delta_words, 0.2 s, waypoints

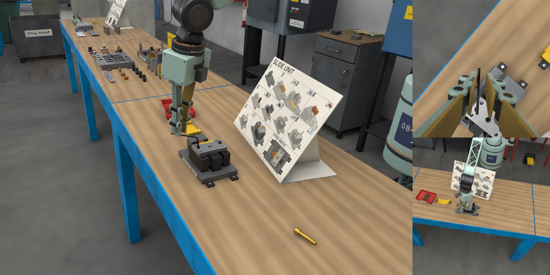R -75 446 905, -13 99 10, 52 -2 85, 16. Camera 580, 1 47 88, 100 -1 0

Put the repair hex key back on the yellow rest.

R right 2 up 10 away 2 tipnear 7 ccw 2 tipright 2
